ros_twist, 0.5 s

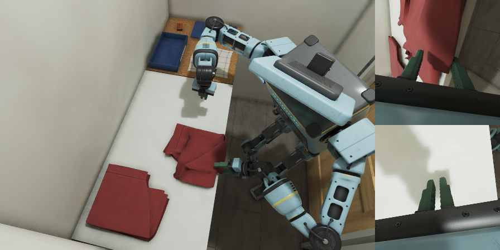R 383 -314 101, -12 -12 -99, -72 69 0, 10. L 470 47 28, 62 -54 -57, -43 38 -82, 51. Base. Camera 772 349 1059, -21 -48 -85, -92 40 0

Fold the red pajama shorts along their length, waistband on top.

right_twist: {linear: {x: 0.000, y: 0.000, z: 0.000}, angular: {x: 0.00, y: 0.00, z: 0.00}}
right_gripper: {position: 0.010}
left_twist: {linear: {x: 0.002, y: -0.003, z: 0.026}, angular: {x: 0.00, y: 0.00, z: 0.00}}
left_gripper: {position: 0.023}
cmd_vel: {linear: {x: 0.000, y: 0.000}, angular: {z: 0.000}}
